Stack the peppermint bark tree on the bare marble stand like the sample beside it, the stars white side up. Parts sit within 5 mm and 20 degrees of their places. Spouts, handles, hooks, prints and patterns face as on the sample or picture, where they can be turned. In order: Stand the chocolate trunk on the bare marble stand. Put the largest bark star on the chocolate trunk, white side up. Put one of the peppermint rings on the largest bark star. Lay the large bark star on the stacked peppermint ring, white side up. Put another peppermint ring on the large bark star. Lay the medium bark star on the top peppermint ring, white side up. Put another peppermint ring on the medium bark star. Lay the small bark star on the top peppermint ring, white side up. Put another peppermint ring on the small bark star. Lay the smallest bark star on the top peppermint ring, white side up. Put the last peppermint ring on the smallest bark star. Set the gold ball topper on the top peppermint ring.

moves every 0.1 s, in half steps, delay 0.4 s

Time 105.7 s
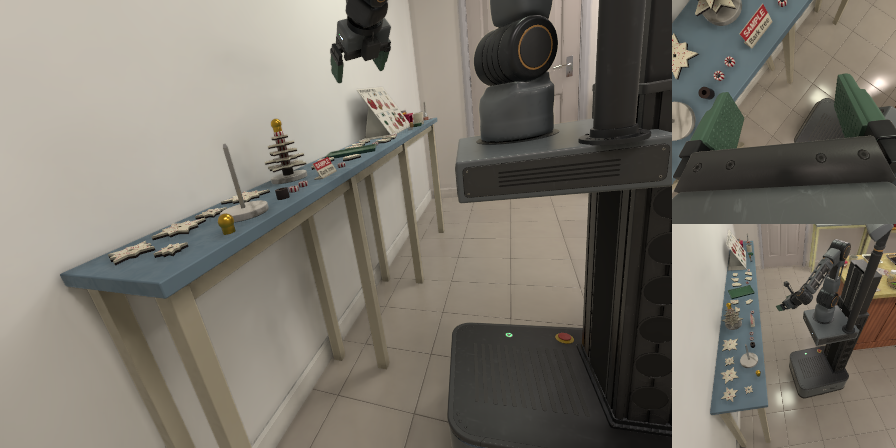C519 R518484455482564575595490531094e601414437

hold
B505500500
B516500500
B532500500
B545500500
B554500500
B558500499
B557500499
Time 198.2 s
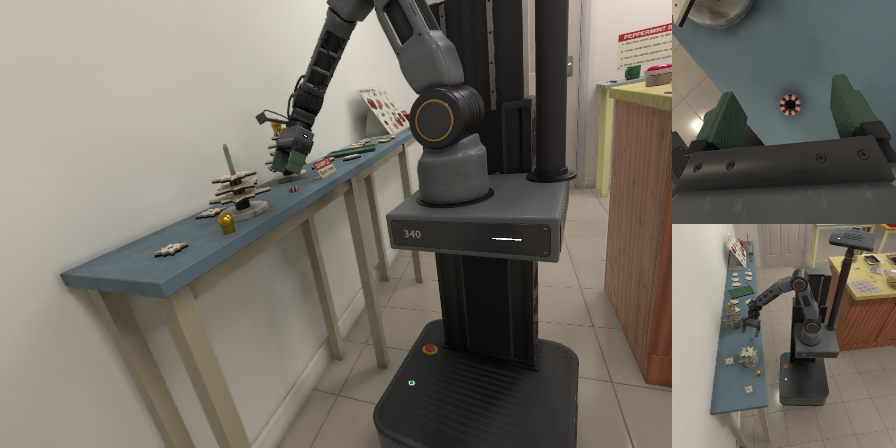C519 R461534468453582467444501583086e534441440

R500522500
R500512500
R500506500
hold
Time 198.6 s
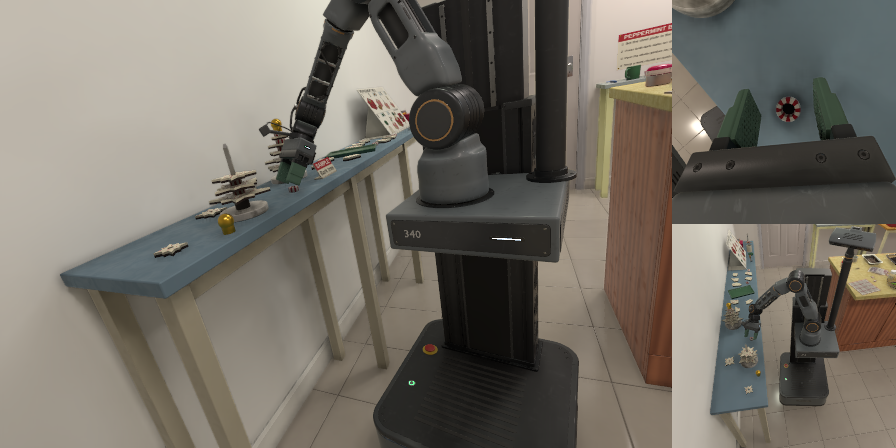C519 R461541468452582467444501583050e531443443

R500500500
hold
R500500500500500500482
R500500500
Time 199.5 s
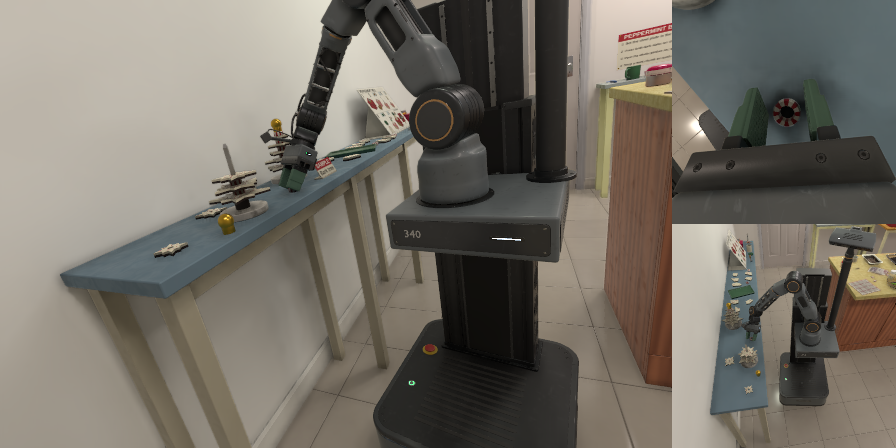C519 R461545468453582467444501583034e529444445

hold
R501492498
R497482495
R491460487
R482436476
R472418460
R466414448
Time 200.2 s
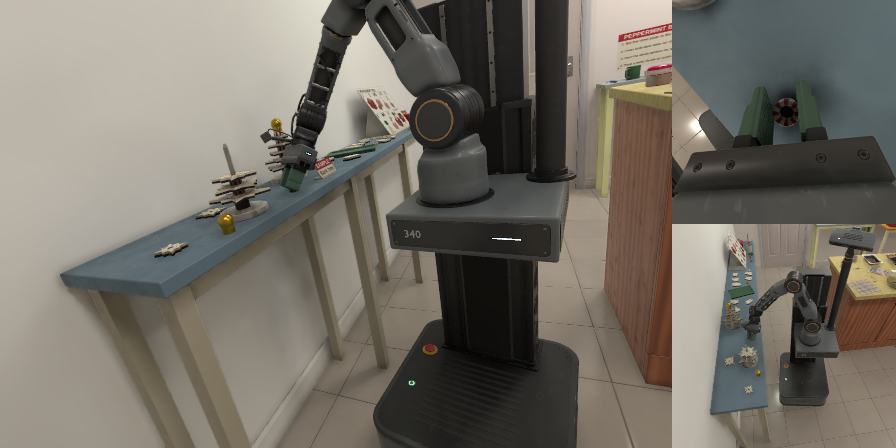C519 R461544468453582467444501583025e530444444

R461412442
R462414440
R460416438
R457418435
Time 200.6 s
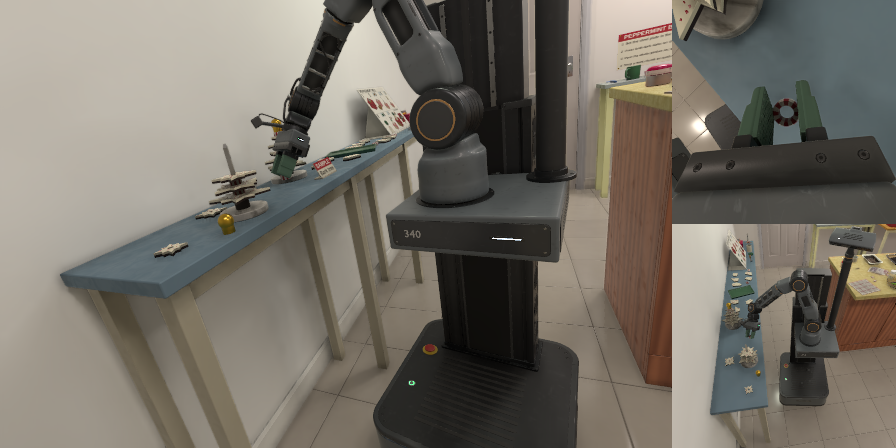C519 R457532463453582467444501583025e534441438

R456424432
R454432430
R456456430
R460482438
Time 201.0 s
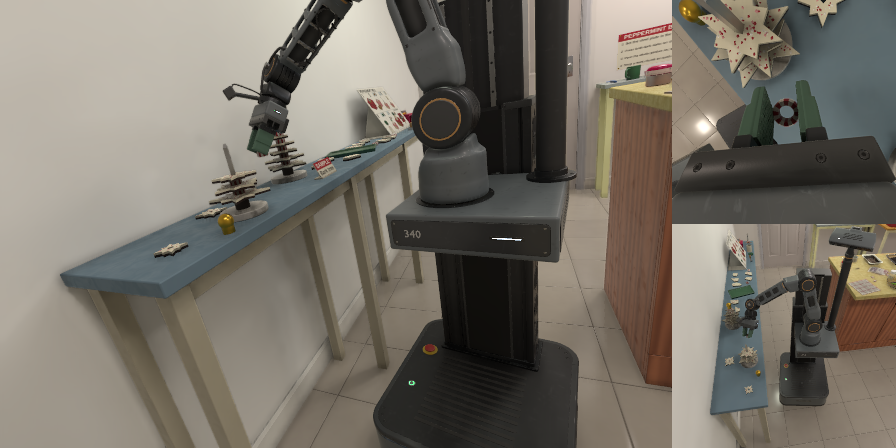C519 R449514451453582467444501583025e540438430

R471504458
R485514479
R496512493
hold
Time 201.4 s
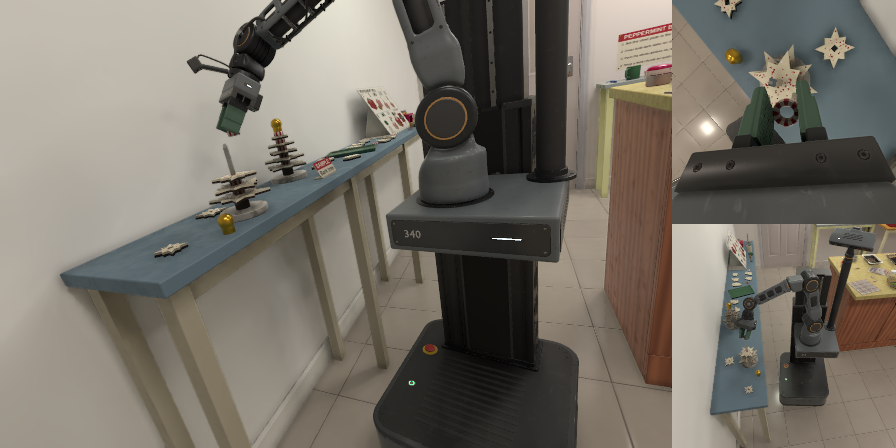C519 R440501437453582468444501583025e540438427

hold
R499500502
hold
R502504501
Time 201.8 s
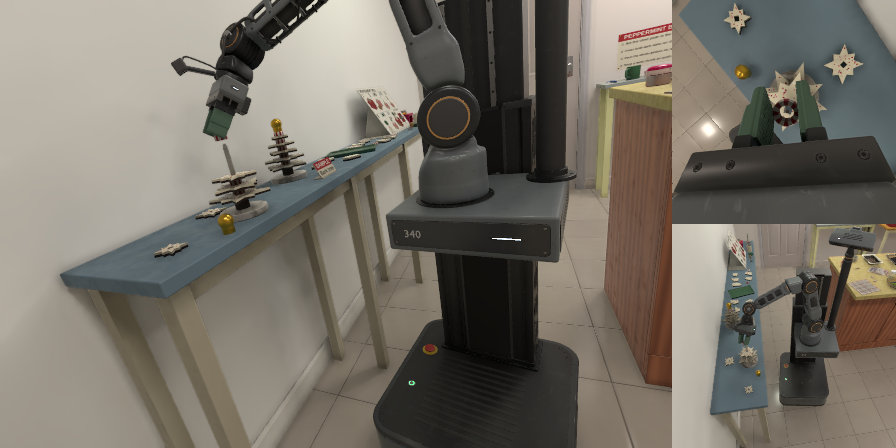C519 R435502431453582467444501583025e538438426

R506506502
R504510501
R502514501
R500518500
R500520500
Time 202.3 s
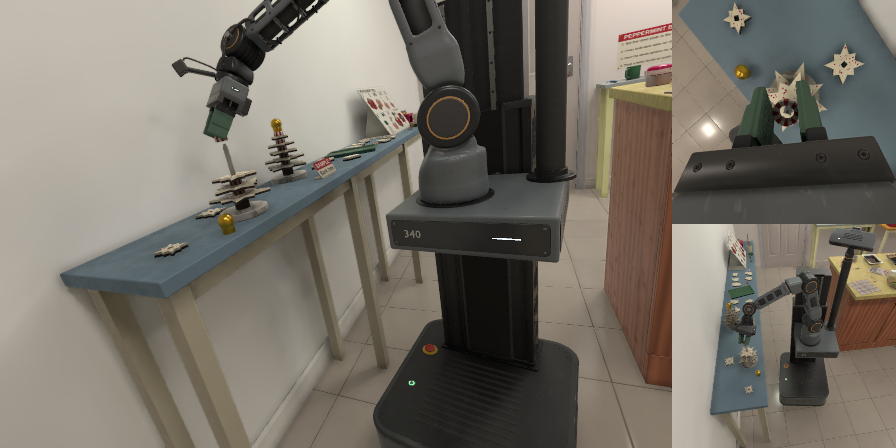C519 R436503431453582467444501583025e538438426

R500528500
R500538500
R500546500
R500548500
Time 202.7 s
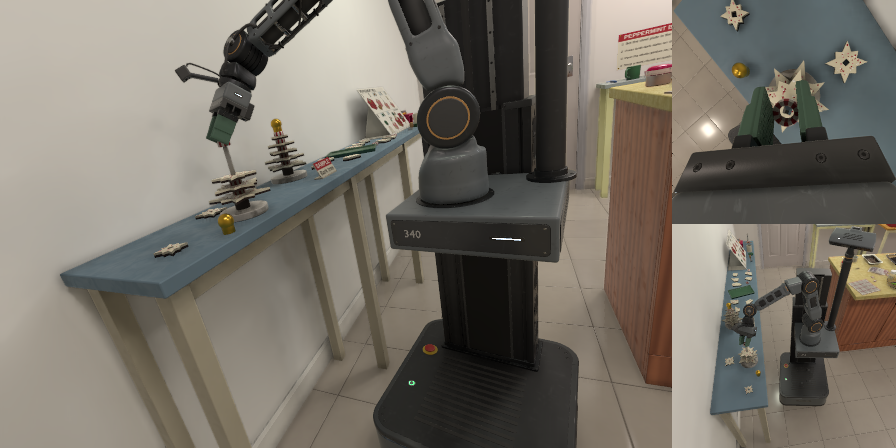C519 R436506431453582467444501583025e538439426

R500544500
R500534500
R500524500
R500514500
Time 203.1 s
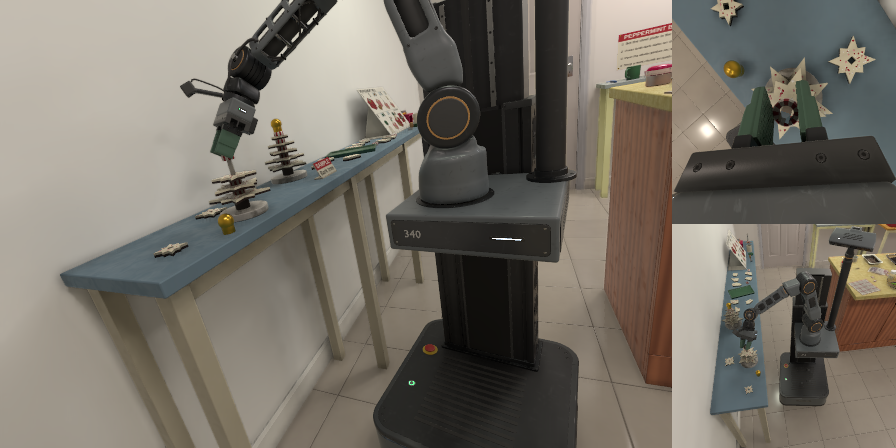C519 R436514431453582467444501583025e535439427

R500506500
hold
hold
R500498500500500500540
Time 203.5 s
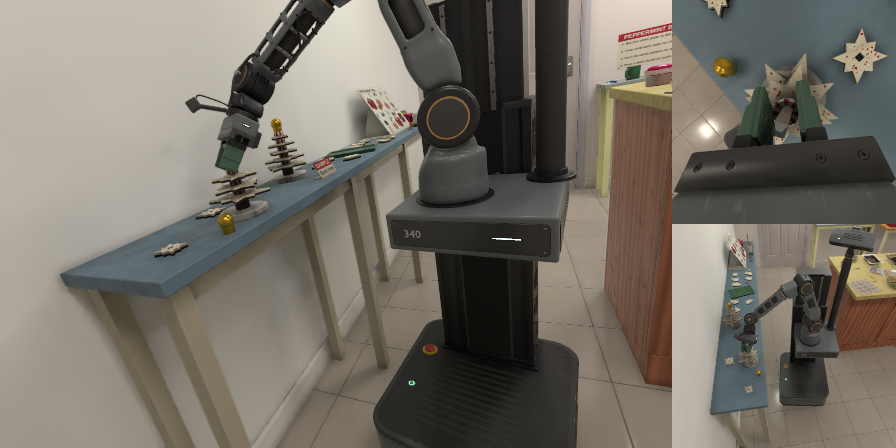C519 R436521431453582467444501583025e532440428

R500498500500500500540
R500496500500500500540
R500496500500500500540
R500490500500500500535
R498480499
R489454501500494500500
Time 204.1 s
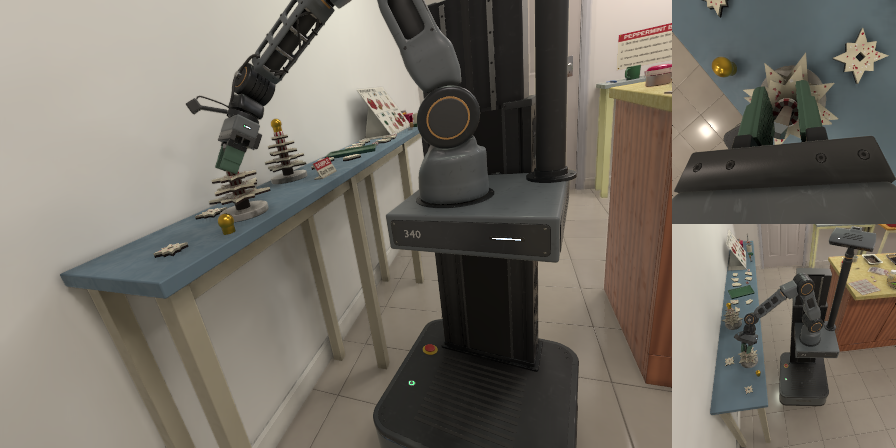C519 R436521431453582467444501583029e532440428

R480436502500486500500
R463440505498476501500
R448460507498468501500
R436488510498464501500
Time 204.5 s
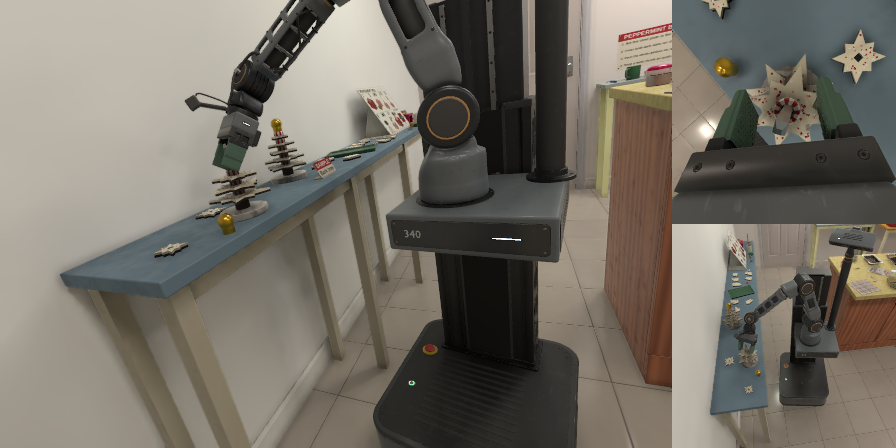C519 R436520431453582467444501583060e533440428

R435514516498462501500
R434542524498462501500
R440560532498464501500
R459574540497464503500
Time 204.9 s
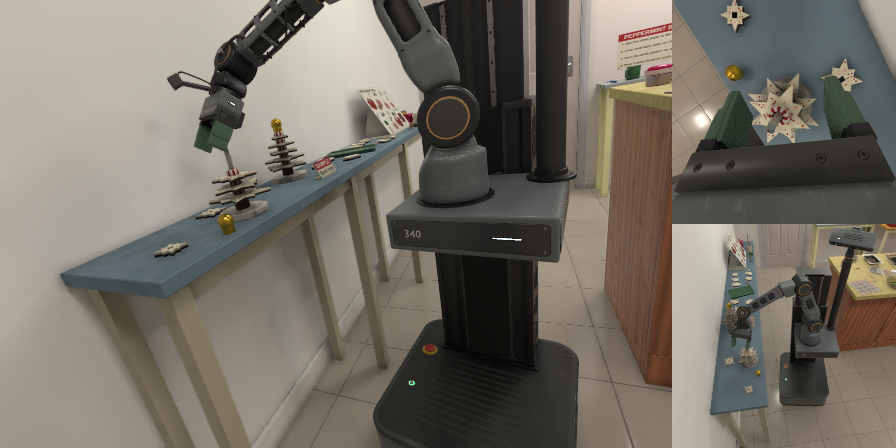C519 R429507432458581459431501573073e527442430

R476582545499466504500
R488586538499472502500
R495586524499480502500
R501566511499490502500
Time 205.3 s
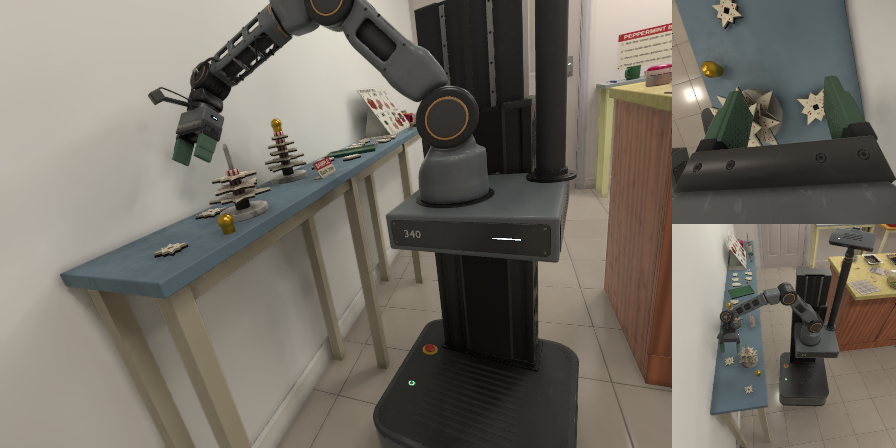C519 R415515437471580448414502551073e508454437

R501536504
R500514500500500500500
hold
hold
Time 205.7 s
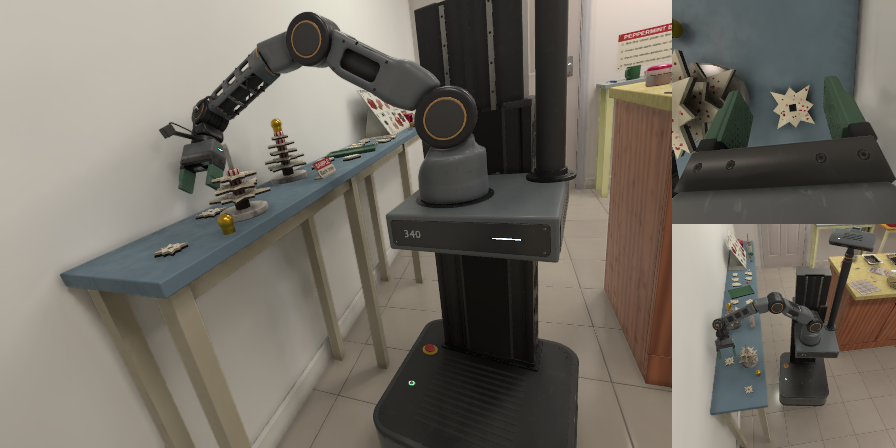C519 R412532445481579442405501532073e497467444

hold
R500512500
R500524500
R500530500
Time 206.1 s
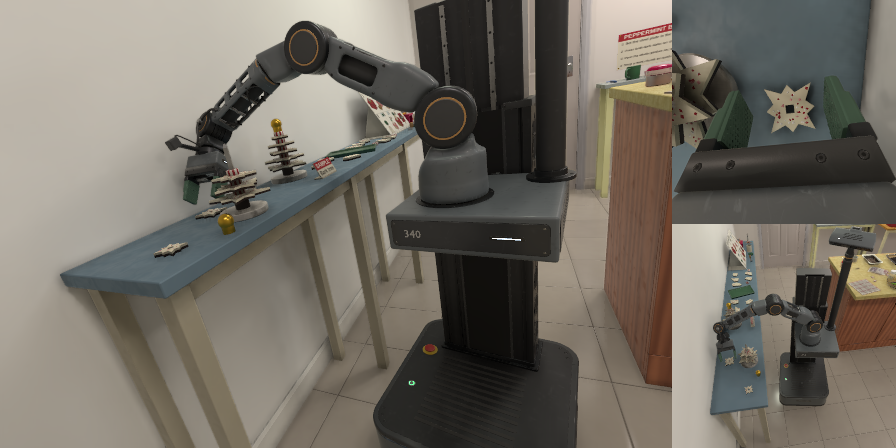C519 R412537445482579441405501531073e495469445

R500528500
R500524500
R500518500
hold
R500502500
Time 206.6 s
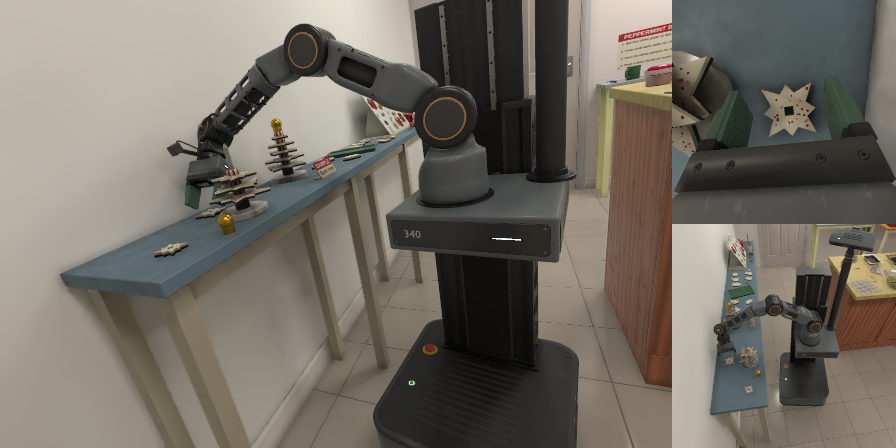C519 R412541445482579441405501531073e494470445

hold
hold
R500500500500500500484
hold
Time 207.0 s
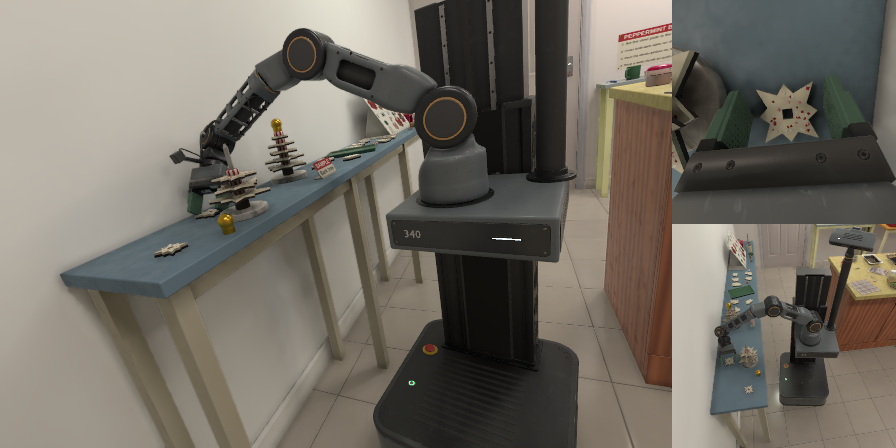C519 R412545445482579441405501531073e494472446

hold
hold
hold
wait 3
R499492502502502501500
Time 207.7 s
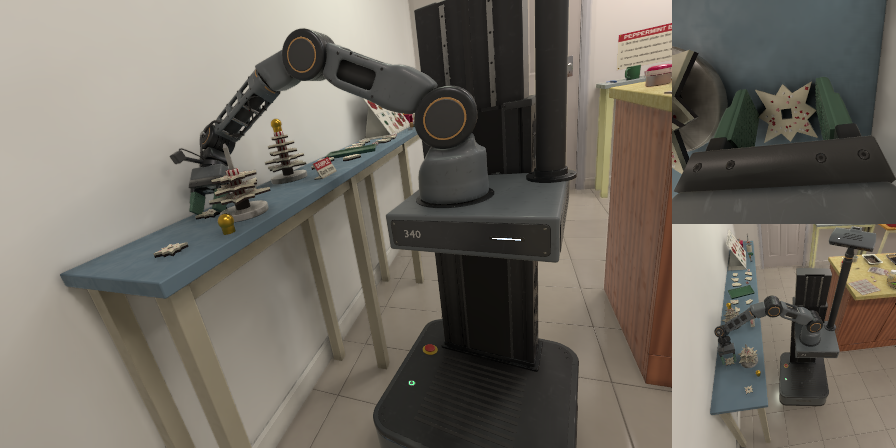C519 R412545445482579441405501531058e493472446

R499482504502506501500
R496458507506514502500
R495436511510522501500
R497416510511530503500
R500406506511534503500
R508402500509536505500
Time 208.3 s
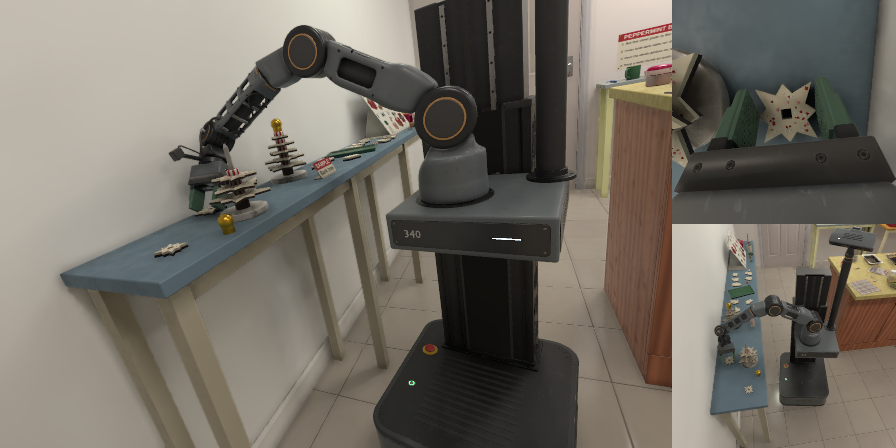C519 R412543445480579442405500532058e494471445

R516404494507536504500
R529408486505538506500
R536414477503538505500
R545426468501536504500
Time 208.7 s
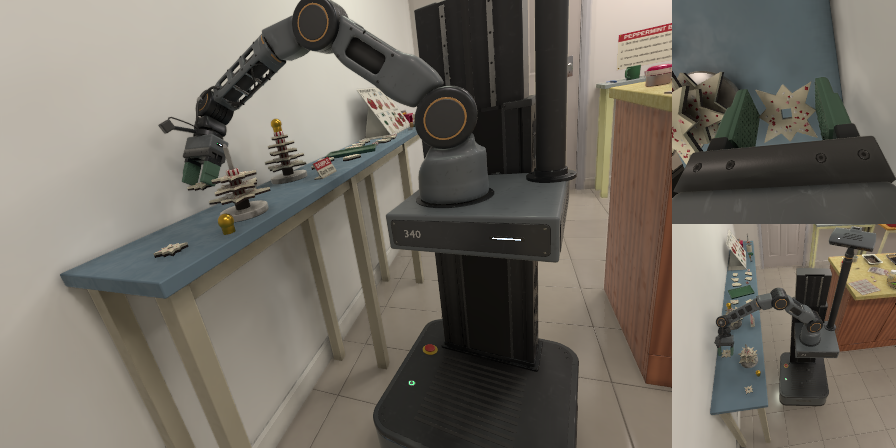C519 R411525447467583456415495553058e502460442

R551440463499536504500
R553456464495538503500
R552470466493538504500
R545484470491536503500
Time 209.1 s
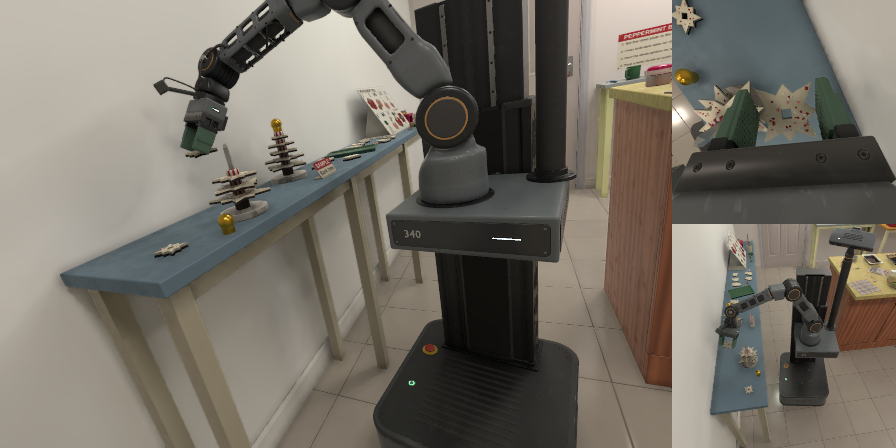C519 R417508445455583468431490572058e517447434

R537494474489536503500
R529508481487534500500
R522520488487532500500
R514524494492522498500
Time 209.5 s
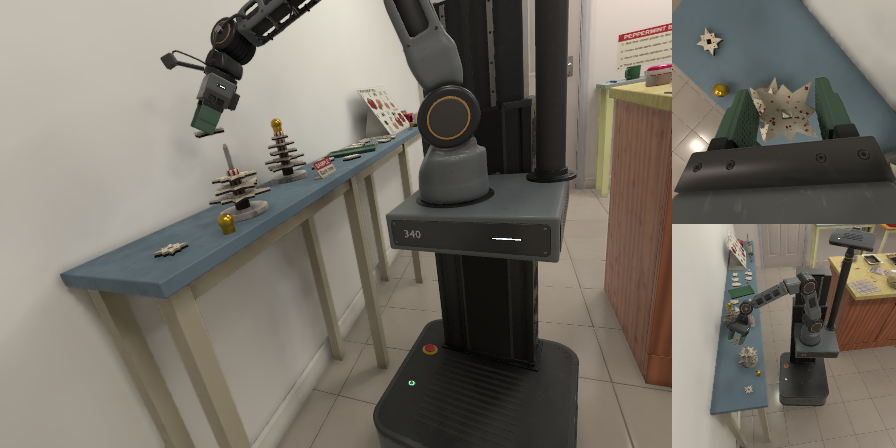C519 R429498436444580481457491590058e535439427

R507524498495510496500
hold
R500506500
R500500500501500498500
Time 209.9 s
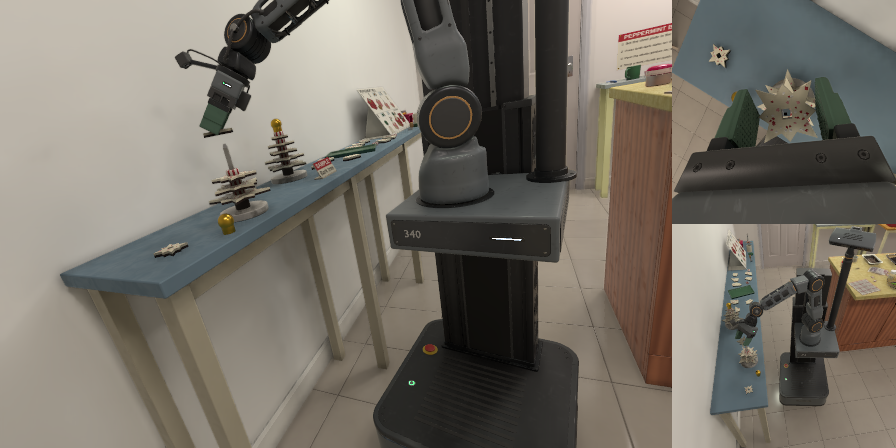C519 R435500433439579488480499598058e545437424

hold
hold
hold
R502502499
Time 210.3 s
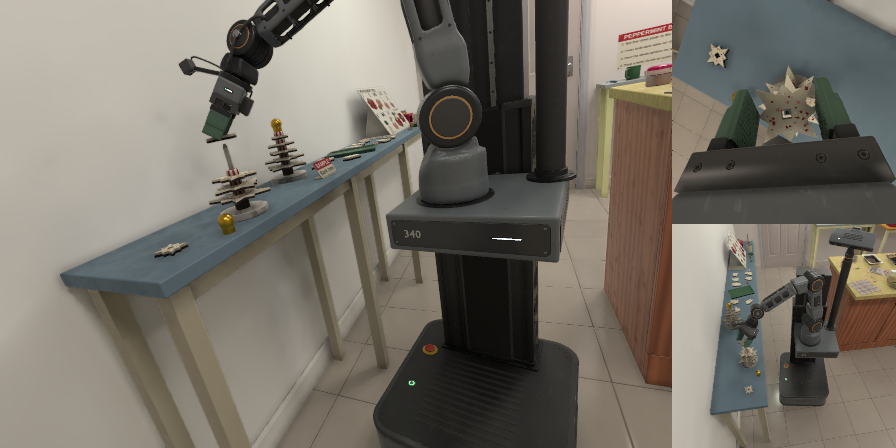C519 R435502433440579489482500598058e544437424

R502506499500502500500
R502510499
R502514501
R500516500
R500516500
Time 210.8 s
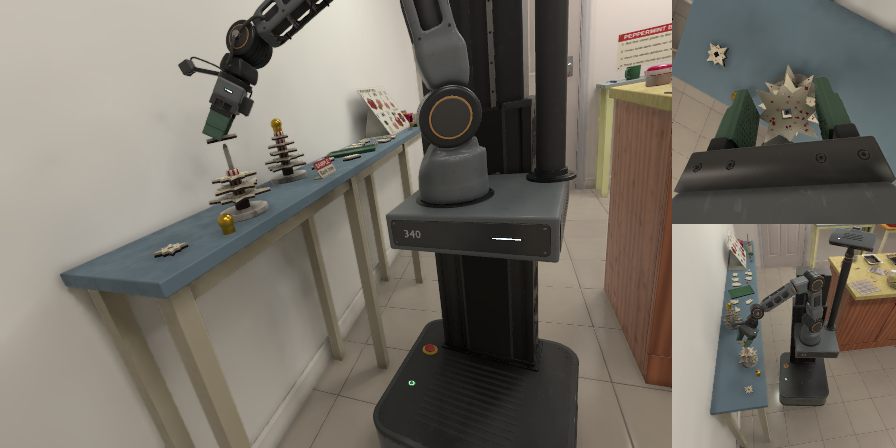C519 R435503432441580489482500598058e544437424

R500522500
R500528500
R500536500
R500540500
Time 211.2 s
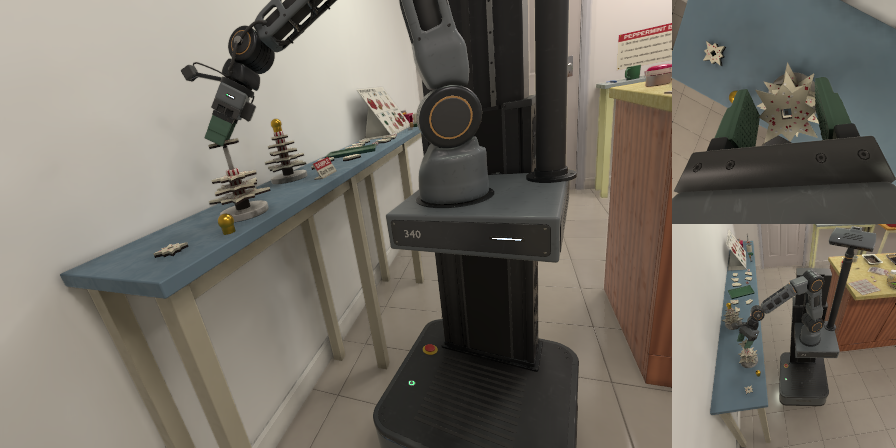C519 R435506432441580489483500599058e544437424

R500536500
R500528500
R500520500
R500512500
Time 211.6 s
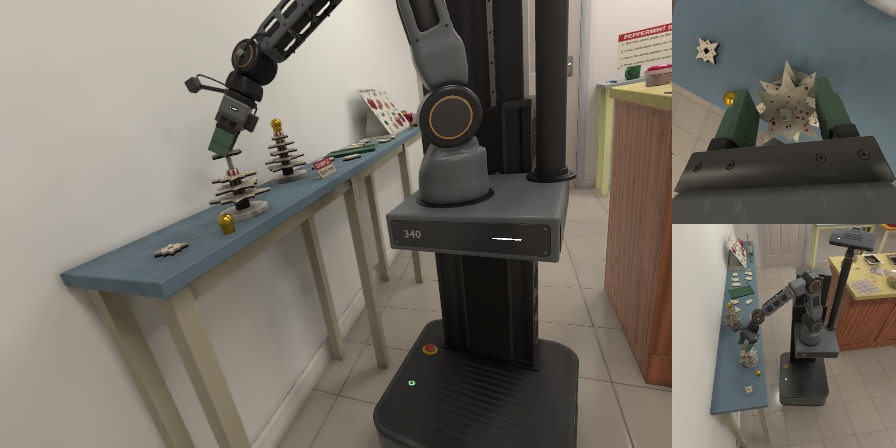C519 R436512432441580489483500599058e542438424

R500504500
hold
R500500500
hold
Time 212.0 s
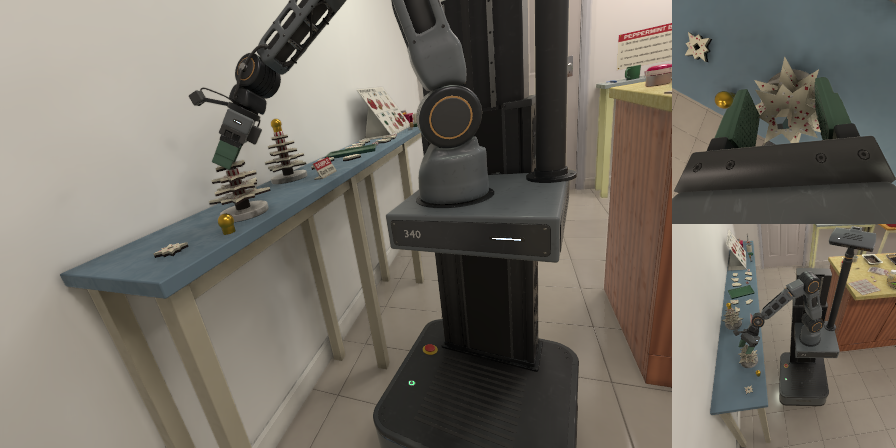C519 R435518432441580489483500599058e539438425

R500500500500500500514
hold
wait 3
R504494501
R510484501
